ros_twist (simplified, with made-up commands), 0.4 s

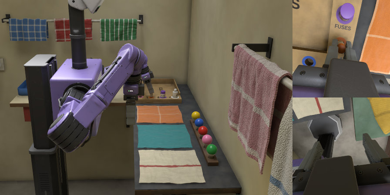R 269 -288 272, 0 0 -100, 0 -100 0, 94. L 384 565 73, 35 0 -94, 0 -100 1, 18. Base. Camera 283 -1377 735, 3 94 -34, 100 -3 1

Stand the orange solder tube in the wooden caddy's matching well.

right_twist: {linear: {x: 0.000, y: 0.000, z: 0.000}, angular: {x: 0.00, y: 0.00, z: 0.00}}
right_gripper: {position: 0.094}
left_twist: {linear: {x: 0.001, y: 0.001, z: -0.005}, angular: {x: 0.00, y: 0.00, z: 0.00}}
left_gripper: {position: 0.014}
cmd_vel: {linear: {x: 0.000, y: 0.000}, angular: {z: 0.000}}
